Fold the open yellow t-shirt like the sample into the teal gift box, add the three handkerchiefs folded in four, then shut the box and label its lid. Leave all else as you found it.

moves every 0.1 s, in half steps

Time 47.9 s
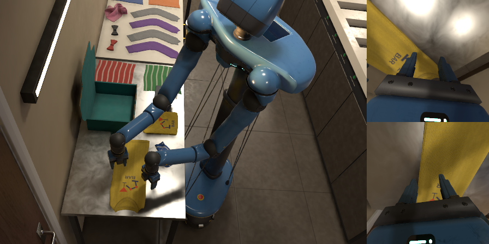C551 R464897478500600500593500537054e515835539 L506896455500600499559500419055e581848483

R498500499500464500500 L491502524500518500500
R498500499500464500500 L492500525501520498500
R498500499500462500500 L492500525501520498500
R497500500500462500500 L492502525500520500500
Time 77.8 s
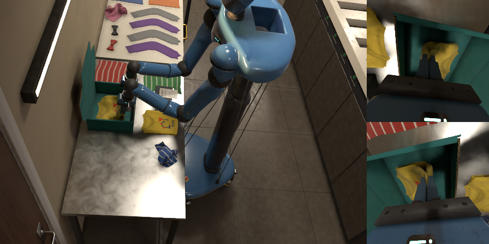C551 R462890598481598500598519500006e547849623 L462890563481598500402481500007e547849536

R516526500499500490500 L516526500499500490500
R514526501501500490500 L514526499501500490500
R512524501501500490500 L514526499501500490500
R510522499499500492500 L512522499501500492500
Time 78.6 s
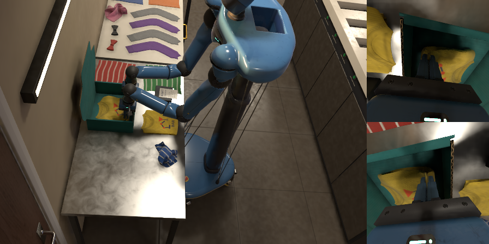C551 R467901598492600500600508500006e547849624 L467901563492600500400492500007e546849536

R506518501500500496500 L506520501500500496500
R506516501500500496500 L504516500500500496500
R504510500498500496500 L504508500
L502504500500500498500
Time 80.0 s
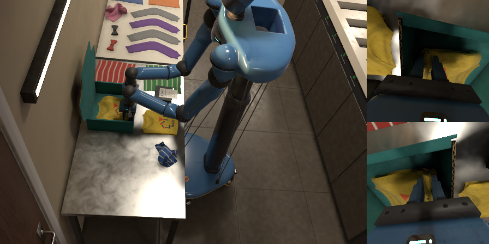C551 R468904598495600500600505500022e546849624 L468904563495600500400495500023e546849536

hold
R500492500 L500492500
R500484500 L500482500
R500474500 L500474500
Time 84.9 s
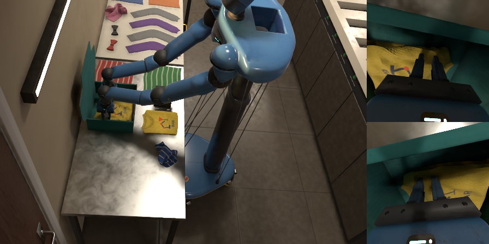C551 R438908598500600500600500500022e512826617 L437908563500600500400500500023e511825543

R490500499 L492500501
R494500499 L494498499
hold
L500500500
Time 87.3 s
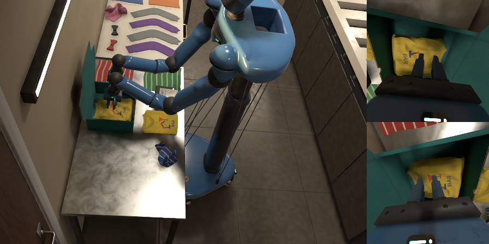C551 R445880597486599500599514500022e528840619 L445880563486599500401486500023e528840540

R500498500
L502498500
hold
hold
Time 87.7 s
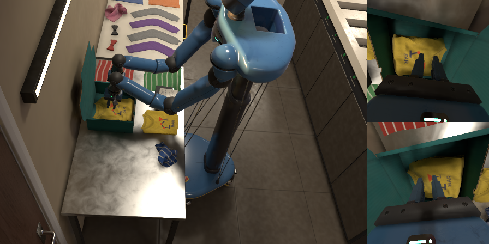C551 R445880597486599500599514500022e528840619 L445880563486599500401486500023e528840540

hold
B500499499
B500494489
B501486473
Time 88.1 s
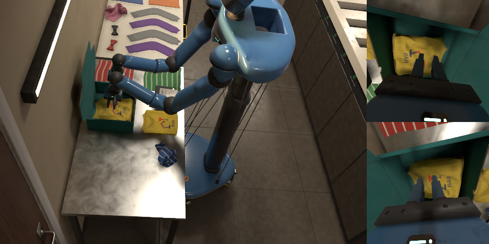C551 R446880600486599500599514499022e529840621 L445880565486599501401486501023e528840542

B501477457
B501470446
B500468442
B500471446
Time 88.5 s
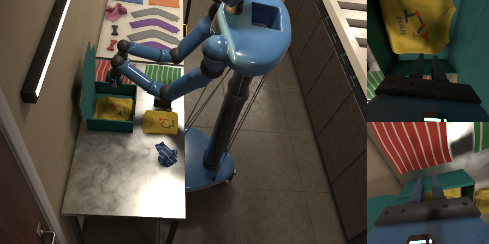C551 R450880635487599502598514484022e536840643 L444880601486599502402486516023e523840565

B500478458
B500487475
hold
hold
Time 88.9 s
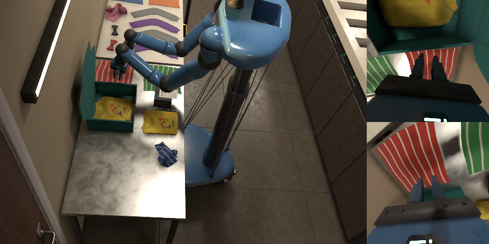C551 R456880654486599503596514475022e541840654 L447880621486599503404486525023e522840578

hold
hold
hold
hold
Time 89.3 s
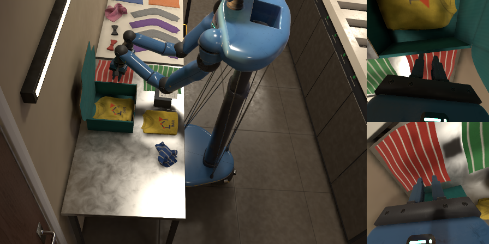C551 R455880653487599503596514476022e541840654 L447880619486599504404486524023e522840577

hold
hold
hold
hold
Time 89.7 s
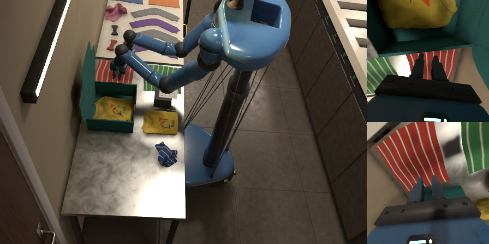C551 R456880653487599503596514476022e541840654 L447880619486599504404486524023e522840577

R494496515500498500522 L497496507500498500522
R489490530500494498500 L494490513500494498500
R479484546500490498500 L491484520500490498500
R472480557500488498500 L487480522500488498500
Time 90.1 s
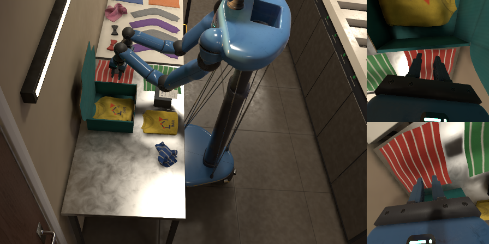C551 R453878659487599503597513480029e538838656 L446878622487599503403487520039e520838579

R471480561500488498500 L485480523500488498500
R471480561500488498500 L485478523500488498500
R471478561500486498500 L487478522500488498500
R471476563500486498500 L487478522499486496500
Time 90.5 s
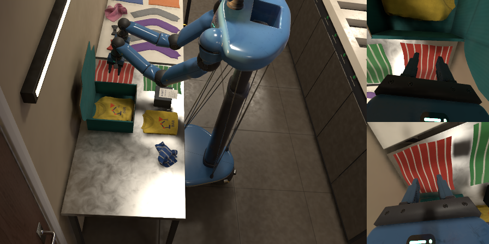C551 R446874672489599501599511489044e530831663 L442874627489599501401489511045e515833583

R471478563500488498500 L487480522499486496500
R473480559502488498500 L487480522500488498500
R477482548502490498500 L491484518500490498500
R483486535500494500500 L494486513
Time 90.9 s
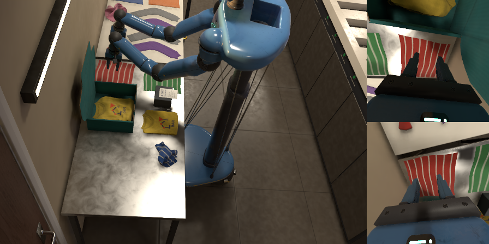C551 R440870685491600500600509498044e523823669 L440870631491600500400491502045e510827588

R493492517500496500500 L497492507500498500500
hold
hold
hold
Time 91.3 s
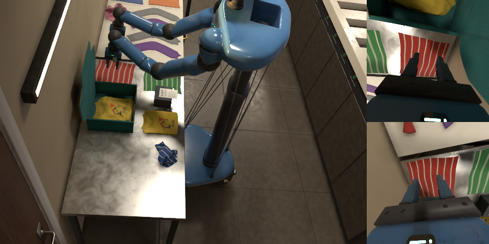C551 R439869687491600500600509500044e522821671 L439869632491600500400491501045e509826588

hold
R500510500e500510500 L500508500e500508500
R500524500e500524500 L500522500e500524500
R500538500e500538500 L500538500e500538500
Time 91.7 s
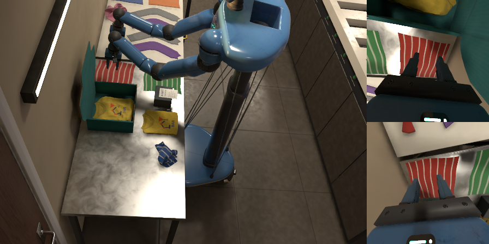C551 R439872687491600500600509500044e522824671 L439871632491600500400491501045e509828588

R500546500e500544500 L500548500e500544498
R500552500e502544500 L500552500e502544498
R500546500e502542500 L500546500e500542498
R502540500e500542500 L500540500e500540500
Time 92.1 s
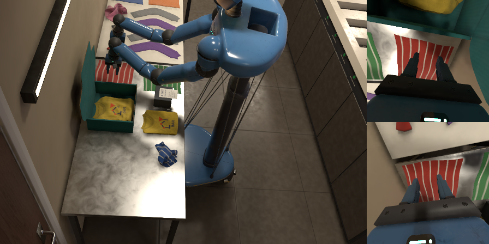C551 R439882687491600500600509500044e522833670 L439882632491600500400491501045e510838588

R502538500e500540500 L502538500e500540500
R500538500e500538500 L502536500e500540500
R500538500e500540500 L500538500e500540500
R500534500e500540500 L500534500e498540500
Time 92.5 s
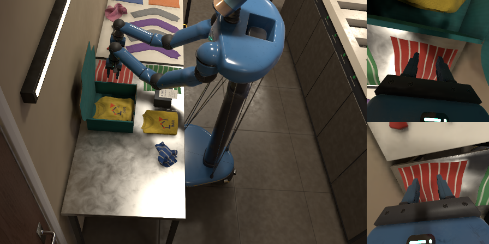C551 R439891687491600500600509500044e522842671 L439891632491600500400491501045e510847588

R500522500e498534500 L500522500e498532500
hold
hold
hold
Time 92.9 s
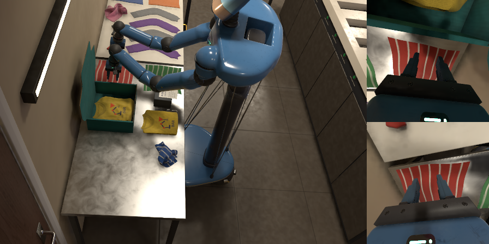C551 R439894687491600500600509500044e522846671 L439894632491600500400491501045e509851588

hold
hold
R502510500500502498497 L498512500502500498497
R502522500 L498524502501500496500
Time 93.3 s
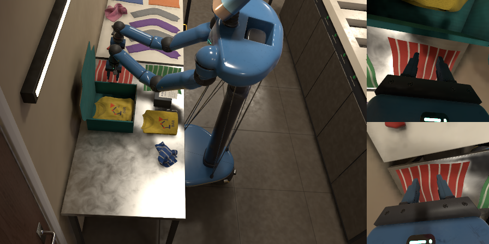C551 R439895687492600500600508500044e522846671 L439895632492600500400492501045e509851588

R500534502499502496500 L496532503499500496500
R503540504499502494500 L497538505499502496500
R503540504501502494500 L497542505501502494500
R502536502501502494500 L497538505501502494500
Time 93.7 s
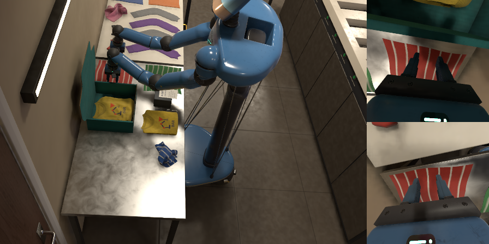C551 R440903688496600500600504498041e520844671 L438903633496600500400496502042e507849589

R500530500499502494500 L499530504501502494500
R502528500499502494500 L500528502499502494500
R502522500 L500522500
R502520500 L502520500
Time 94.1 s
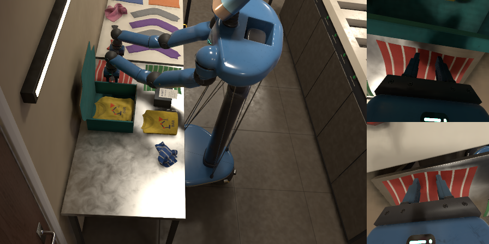C551 R440910688500600500600500497041e518840671 L438909634500600500400500503042e505845590

R500516500 L502516500502500500500
R500512500500502500500 L500514500
R500508500 L500510500
R500506500500500500500 L500504500
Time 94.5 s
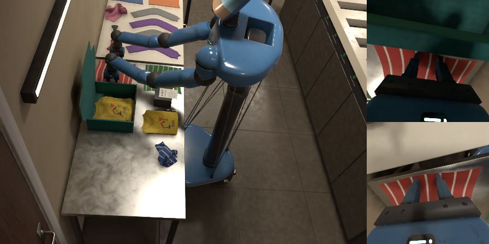C551 R440912688500600500600500496041e517839672 L438912634500600501400500503042e505845590

hold
hold
R500504500500500500497 L500504500500500500497
hold
hold
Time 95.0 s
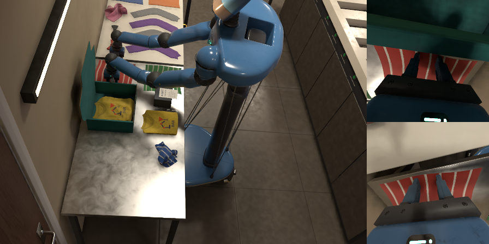C551 R440912688500600500600500496041e517839672 L438912634500600501400500503041e505845590

hold
R502504500500500500497 L500504500500500500497
R502504500500500500497
R500504500500500500497 L500504500500500500497
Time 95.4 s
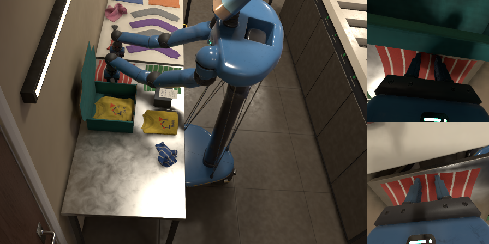C551 R440912688500600500600500496034e517840671 L438912634500600501400500503033e505845590

R500504500500500500497
R500504500500500500497 L500504500500500500497
R500504500500500498497
R500504500500500498497 L500504500500500500497
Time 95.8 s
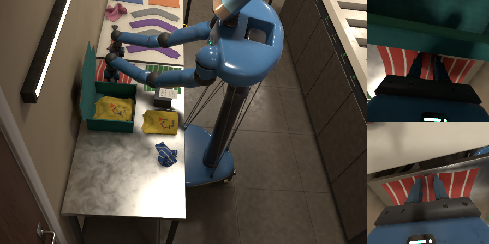C551 R440912688500600500600500496028e516839672 L438912634500600501400500503027e505845590

R500504500500500500497
R502504500500500500497 L500504500500500500497
R502504500500500500497
R502504500500500500497 L500504500500500500497
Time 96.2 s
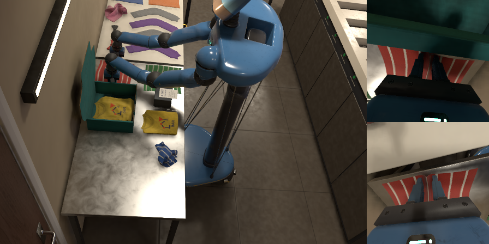C551 R440912688500600500600500496022e517839671 L438912634500600501400500503021e505845590

R500504500500500500497
R500504500498500500497 L500504500500500500497
R500504500498500500497
R500504500500500498497 L500504500500500500497
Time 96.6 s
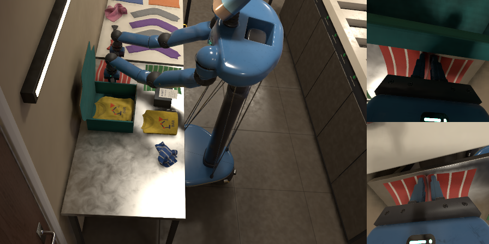C551 R440912688500600500600500496017e517839672 L438912634500600501400500503016e505845590

R500504500500500498497
R502504500500500500497 L500504500500500500497
R502504500500500500497
R502504500500500500497 L500504500500500500497
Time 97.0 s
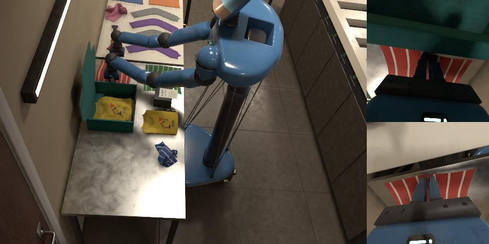C551 R440912688500600500600500496011e517839672 L438912634500600501400500503010e505845590

R500504500500500500497
R500504500500500500497 L500504498500500498497
hold
R500504500500500500497 L500504500500500500497
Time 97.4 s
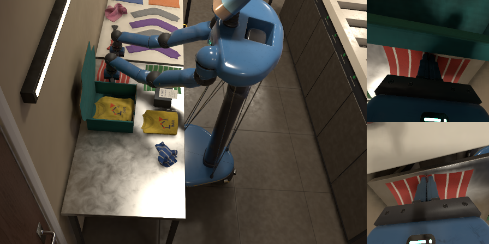C551 R440912688500600500600500496002e517839672 L438912634501600501400501503002e504844590

hold
hold
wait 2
R502504500500500498506 L502504500500500500506
hold
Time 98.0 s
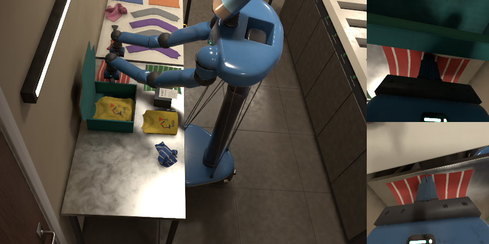C551 R440912688500600500600500496002e517839671 L438912634500600501400500503002e505845590

hold
hold
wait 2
R500504500500500500492 L500504500500500498492
R500502500
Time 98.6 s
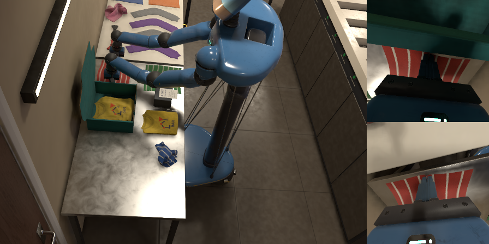C551 R440912688500600500600500496002e516839671 L438912634501600501400501503002e504845590

R502498500 L500500500
R502494500 L500494500
R498488500498500502500 L500488500501500504500
R500482500499500506500 L500482498501500506500
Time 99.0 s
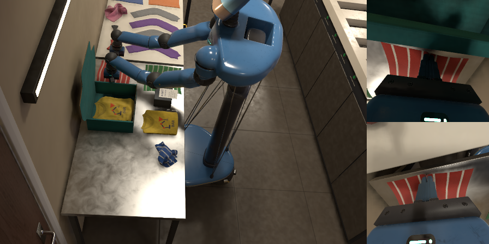C551 R440911688499600500600501496002e517840671 L438911634499600501400499503002e505846590

R502472500499498508500 L502472498501500508500
R504464497498498510500 L503462495502500512500
R501454496498500512500 L503456495502500512500
R503450495498500512500 L503452495502498512500
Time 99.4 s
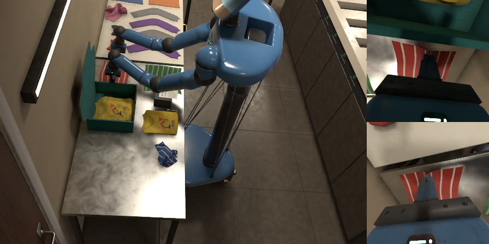C551 R440902687490600499599510497002e523848671 L438902633491600503400491502002e509851588

R503448495498498512500 L505448493502498512500
R501450494498498510500 L507450493502498512500
R499452494498496510500 L507450493504496512500
R497452492496492511500 L509452491504494512500
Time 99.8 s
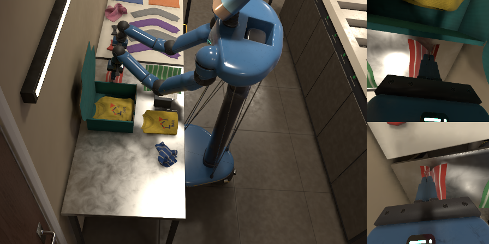C551 R440891686482598496598518499002e527852671 L440891632481598505402481500002e514856586

R495452491494488511500 L511452490504492512500
R493454491494486511500 L513456490504490512500
R490466489494486511500 L515468492504488510500
R490480487493484509500 L517482493503486508500
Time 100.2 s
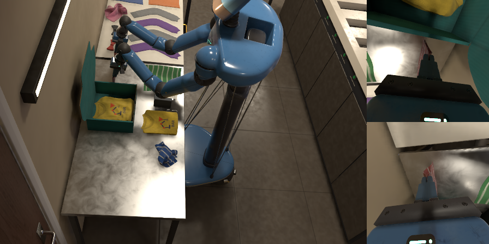C551 R438883684474596489596527509002e527852672 L443883630473596506404474491002e517859584

R490492487495480507500 L518490497503482508500
R490498485495476505500 L518498499503478508500
R489498483494474503500 L518500499501476506500
R487498482494474503500 L520500499501478506500
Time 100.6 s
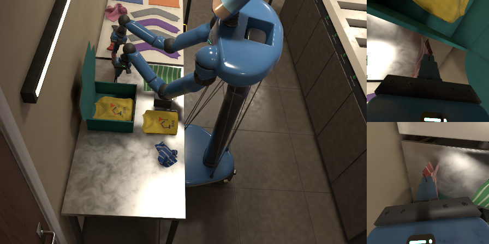C551 R436882680474595480592530525002e525850673 L447882629467594502408469475002e522862584

R485500482494474503500 L522500499501478506500
R483498482494474503500 L522498499501476506500
R483498480494474503500 L524498498501476506500
R482498478494474503500 L524500498503476506500
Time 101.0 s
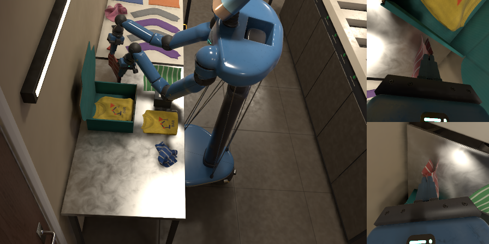C551 R432882676478593471585533541002e522845673 L452882629463593497416465459002e526864584

R480500479494474503500 L526500498503478506500
R478500477495474505500 L526500498501478504500
R478498475495476505500 L526500500501476504500
R476498477494476503500 L526500500501478506500
